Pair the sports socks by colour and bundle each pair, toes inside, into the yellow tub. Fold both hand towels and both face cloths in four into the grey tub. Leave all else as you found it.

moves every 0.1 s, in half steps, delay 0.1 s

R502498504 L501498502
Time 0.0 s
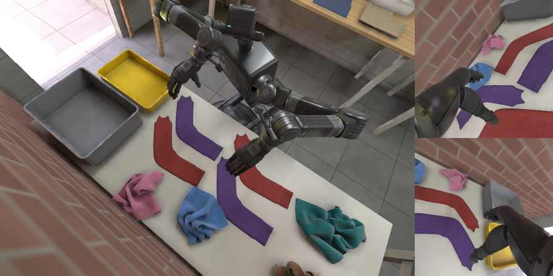C565 R491664379500600500414500449096t515488623i521606624m504606625r487607622l472604602e467630456 L545678311500600500586500551096t515512623i521394624m504394625r487393622l472396602e640649339

E510498
E536492
L500496504 E569484
E598476
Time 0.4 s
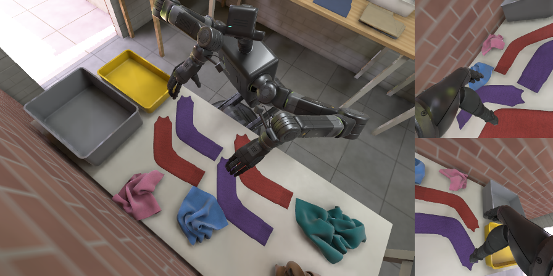C565 R491664379500600500414500449096t515488623i521606624m504606625r487607622l472604602e467630456 L545678311500600500586500551096t515512623i521394624m504394625r487393622l472396602e640649339

E611473
E603476
R500498502 E575483
hold
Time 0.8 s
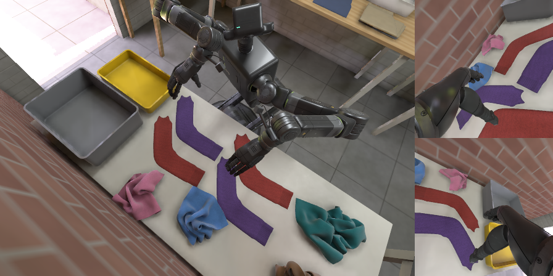C565 R491664379500600500414500449096t515488623i521606624m504606625r487607622l472604602e467630456 L545678311500600500586500551096t515512623i521394624m504394625r487393622l472396602e640649339

hold
hold
hold
hold
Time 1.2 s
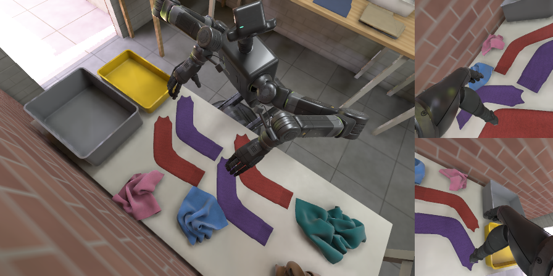C565 R491664379500600500414500449096t515488623i521606624m504606625r487607622l472604602e467630456 L545678311500600500586500551096t515512623i521394624m504394625r487393622l472396602e640649339

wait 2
E492500
E473500
E444502
E411503
E381504
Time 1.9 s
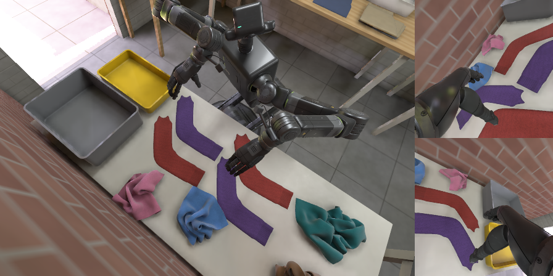C565 R491664379500600500414500449096t515488623i521606624m504606625r487607622l472604602e467630456 L545678311500600500586500551096t515512623i521394624m504394625r487393622l472396602e640649339

E358505
E344505
E338505
E341505
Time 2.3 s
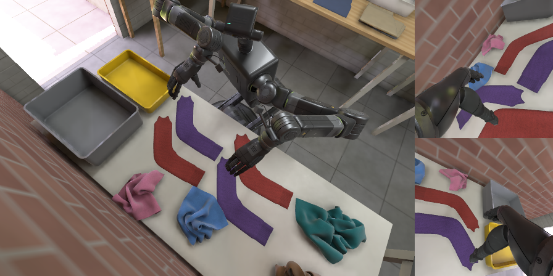C565 R491664379500600500414500449096t515488623i521606624m504606625r487607622l472604602e467630456 L545678311500600500586500551096t515512623i521394624m504394625r487393622l472396602e640649339

E353505
E374504
E402503
E436502
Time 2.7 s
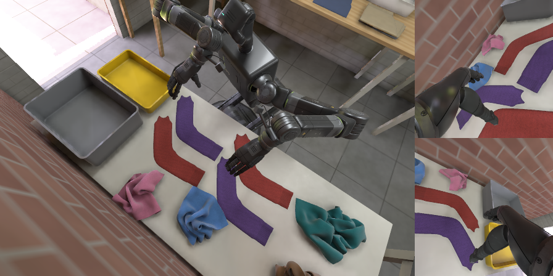C565 R491664379500600500414500449096t515488623i521606624m504606625r487607622l472604602e467630456 L545678311500600500586500551096t515512623i521394624m504394625r487393622l472396602e640649339

hold
hold
hold
hold
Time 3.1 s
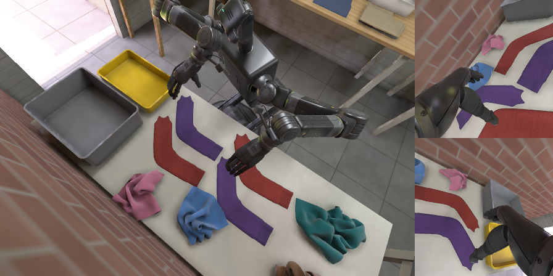C565 R491664379500600500414500449096t515488623i521606624m504606625r487607622l472604602e467630456 L545678311500600500586500551096t515512623i521394624m504394625r487393622l472396602e640649339

hold
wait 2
B498503505
B493511517
B486522533
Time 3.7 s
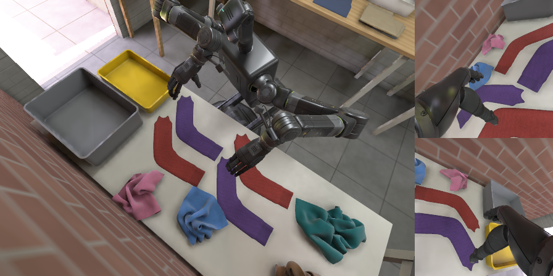C565 R491664378500600500414500448096t515488623i521606624m504606625r487607622l472604602e468630455 L546678311500600500586500552096t515512623i521394624m504394625r487393622l472396602e641649339

B479533549
B473540561
B469545569
B468547572
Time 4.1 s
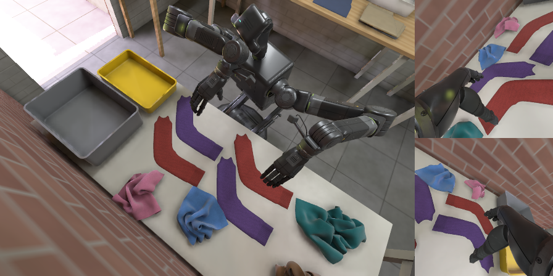C565 R519664359500600500423500436096t515488623i521606624m504606625r487607622l472604602e481630435 L583678301500600500577500564096t515512623i521394624m504394625r487393622l472396602e668649343

B469545570
B472541563
B477534553
B483526539
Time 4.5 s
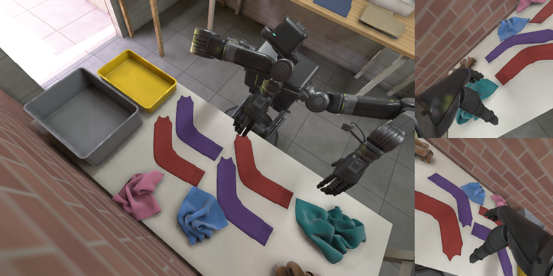C565 R558664342500600500437500422096t515488623i521606624m504606625r487607622l472604602e506630409 L633678297500600500563500578096t515512623i521394624m504394625r487393622l472396602e708649354

B491515523
hold
hold
hold
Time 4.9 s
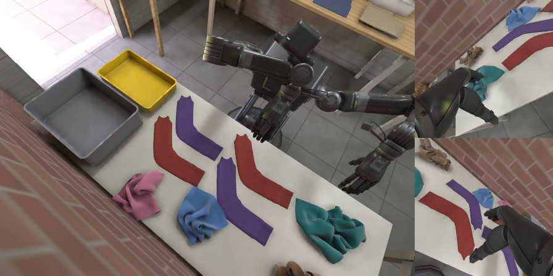C565 R570664338500600500442500419096t515488623i521606624m504606625r487607622l472604602e517630400 L647678298500600500559500581096t515512623i521394624m504394625r487393622l472396602e723649361

hold
hold
hold
hold
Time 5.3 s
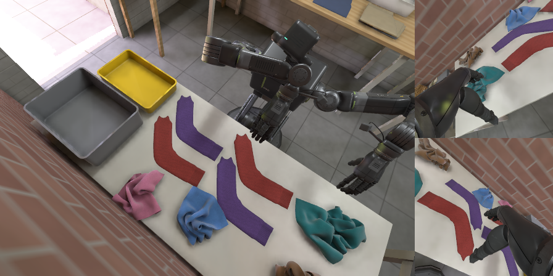C565 R570664338500600500441500419096t515488623i521606624m504606625r487607622l472604602e518630399 L647678297500600500559500581096t515512623i521394624m504394625r487393622l472396602e723649361

hold
hold
hold
hold
R502488504 L502488504
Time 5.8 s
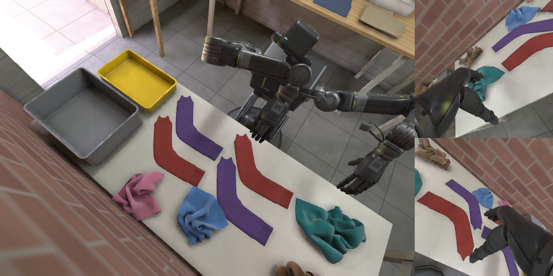C565 R570664338500600500441500419096t515488623i521606624m504606625r487607622l472604602e517630399 L647678297500600500559500581096t515512623i521394624m504394625r487393622l472396602e723649361

R502474507499500502500e508482503 L501474506499500502500e507492495
R502460507e508464509 L502460507e510478490
R504448508e512450514 L502448507e510464487
R501444506e512452514 L502444504498500499500e505462484
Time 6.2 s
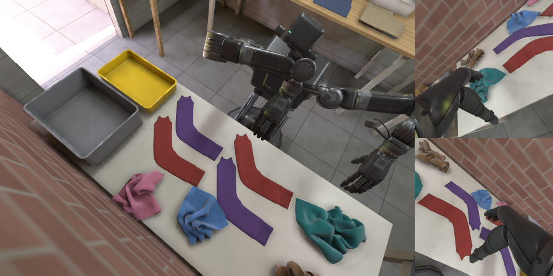C565 R570658338499600500441499419096t515488623i521606624m504606625r487607622l472604602e519626400 L647672298499600499559501581096t515512623i521394624m504394625r487393622l472396602e724647360

R498444503e513454513 L499444502e502464484
R497452500e511456511 L497450500e503466487
R499456502e511456511 L499454502e505468491
R499460502e510460510 L498460503e505468491
